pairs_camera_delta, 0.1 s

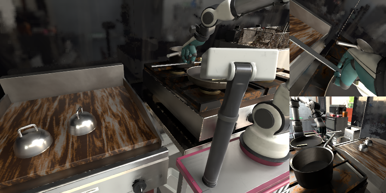R 212 -161 783, -1 93 38, -34 -36 87, 6, tips 18 32 107, 18 60 108, 6 45 63, -10 43 56. Camera 497, -1 -89 -46

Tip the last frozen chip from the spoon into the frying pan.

position x=+1 y=+3 z=+2 rotation rx=-0.6 ry=-0.6 rz=+1.2 grip=-6 thumb thumb_x=-1 thumb_y=+10 thumb_z=-5 index index_x=+2 index_y=-11 index_z=-6 middle middle_x=+0 middle_y=+0 middle_z=+0 ring ring_x=+0 ring_y=+0 ring_z=+0
